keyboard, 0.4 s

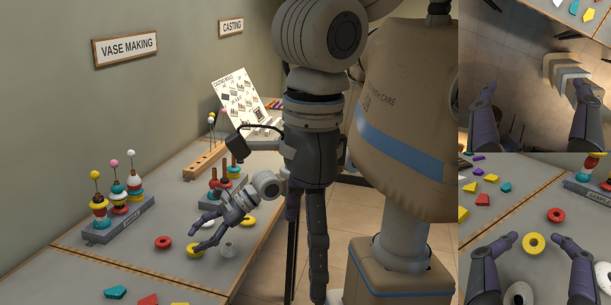R -91 596 864, -79 57 -21, -26 0 97, 56, tips 0 -37 146, 0 36 147. L 82 270 378, 0 100 0, -3 0 100, 126, tips 0 75 146, 0 -74 147. Base. Camera 640, 0 38 93, 100 1 0

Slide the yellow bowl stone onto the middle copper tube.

R> d3 f13 s1
